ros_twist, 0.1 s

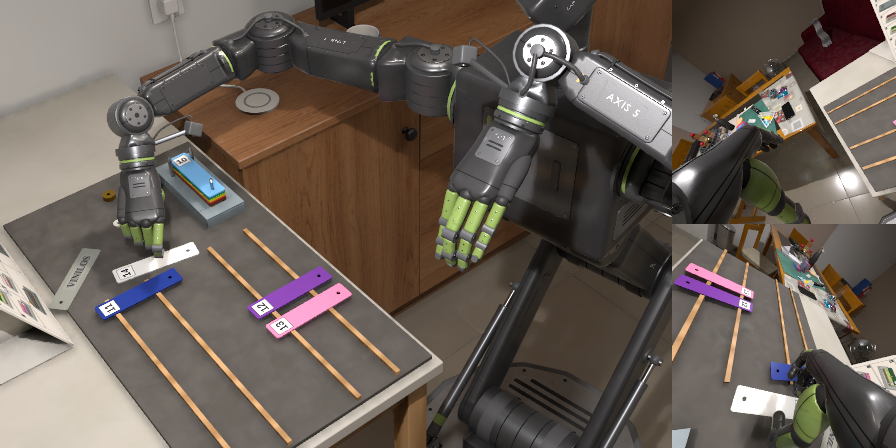R 452 -492 892, -1 -1 -100, 64 77 -1, 31, tips 15 15 107, 16 78 107, 6 44 74, -10 40 66, -21 39 59. L 366 91 1190, 0 0 -100, -100 0 0, 96, tips 15 12 123, 21 -106 124, 4 -106 125, -13 -107 122, -28 -104 102. Base. Camera 1082 577 1945, -53 -54 -65, -67 74 -6

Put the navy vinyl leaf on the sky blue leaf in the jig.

right_twist: {linear: {x: 0.105, y: 0.050, z: -0.011}, angular: {x: 0.01, y: 0.01, z: 0.72}}
right_gripper: {position: 0.031}
right_thumb: {thumb_x: 0.000, thumb_y: 0.000, thumb_z: 0.000}
right_index: {index_x: 0.000, index_y: 0.000, index_z: 0.000}
right_middle: {middle_x: 0.000, middle_y: 0.000, middle_z: 0.000}
right_ring: {ring_x: 0.000, ring_y: 0.000, ring_z: 0.000}
right_little: {little_x: 0.000, little_y: 0.000, little_z: 0.000}
left_twist: {linear: {x: 0.000, y: 0.000, z: 0.000}, angular: {x: 0.00, y: 0.00, z: 0.00}}
left_gripper: {position: 0.096}
left_thumb: {thumb_x: 0.000, thumb_y: 0.000, thumb_z: 0.000}
left_index: {index_x: 0.000, index_y: 0.000, index_z: 0.000}
left_middle: {middle_x: 0.000, middle_y: 0.000, middle_z: 0.000}
left_ring: {ring_x: 0.000, ring_y: 0.000, ring_z: 0.000}
left_little: {little_x: 0.000, little_y: 0.000, little_z: 0.000}
cmd_vel: {linear: {x: 0.000, y: 0.000}, angular: {z: 0.00}}
